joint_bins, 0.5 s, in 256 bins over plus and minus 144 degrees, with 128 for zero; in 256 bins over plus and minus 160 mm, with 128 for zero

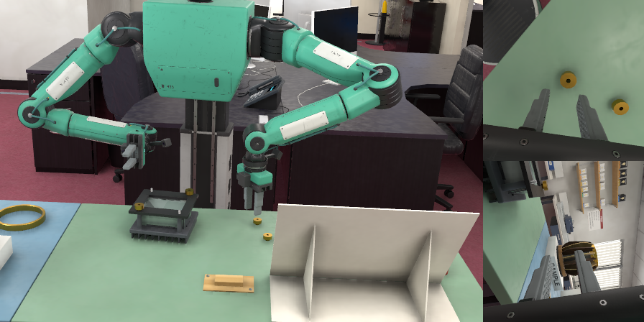R joints 11 48 -99 130 -85 -95 9, 301 -170 126, 100 0 0, 0 0 100, 30. L joints 77 53 -114 124 -118 68 31, 401 230 54, -1 0 -100, 75 67 0, 36. Torso joints 781. Base. Camera 2004 375 805, -93 -11 -35, -13 99 4

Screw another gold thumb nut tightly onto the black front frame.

128 128 128 128 128 128 128 69 126 130 130 128 127 128 139 84 128 128 128 128
